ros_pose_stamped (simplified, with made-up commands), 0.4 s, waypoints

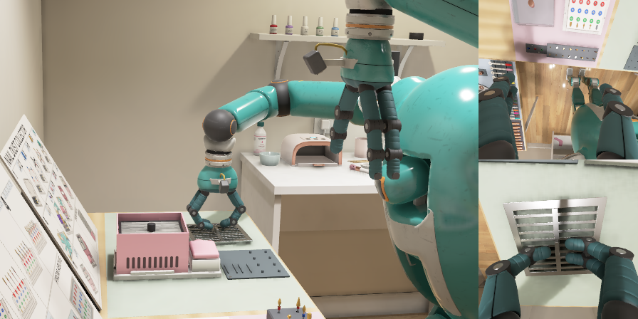R 427 -314 19, 0 -1 -100, 100 3 0, 19, tips 0 -19 130, 12 17 131, -12 18 130. L 383 302 318, 0 0 -100, 0 -100 0, 126, tips 0 75 145, 12 -74 147, -12 -74 147. Base. Camera 746 1070 481, -25 -95 -21, -97 25 4
right_pose: {position: {x: 0.4266, y: -0.3143, z: 0.0193}, orientation: {x: 0.698, y: 0.717, z: -0.006, w: 0.004}}
right_gripper: {position: 0.0191}
right_thumb: {thumb_x: 0.0000, thumb_y: -0.0187, thumb_z: 0.1298}
right_index: {index_x: 0.0115, index_y: 0.0173, index_z: 0.1306}
right_middle: {middle_x: -0.0115, middle_y: 0.0178, middle_z: 0.1303}
left_pose: {position: {x: 0.3834, y: 0.3019, z: 0.3178}, orientation: {x: 1.000, y: 0.000, z: 0.000, w: 0.002}}
left_gripper: {position: 0.1261}
left_thumb: {thumb_x: 0.0000, thumb_y: 0.0751, thumb_z: 0.1454}
left_index: {index_x: 0.0115, index_y: -0.0740, index_z: 0.1465}
left_middle: {middle_x: -0.0115, middle_y: -0.0740, middle_z: 0.1465}
base: {forward: 0.0000, left: 0.0000, turn_left: 0.000}

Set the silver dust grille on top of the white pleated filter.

right_pose: {position: {x: 0.4266, y: -0.3148, z: 0.0078}, orientation: {x: 0.698, y: 0.716, z: -0.006, w: 0.004}}
right_gripper: {position: 0.0197}
right_index: {index_x: 0.0115, index_y: 0.0174, index_z: 0.1306}
right_middle: {middle_x: -0.0115, middle_y: 0.0179, middle_z: 0.1303}
base: {forward: 0.0000, left: -0.0001, turn_left: 0.000}
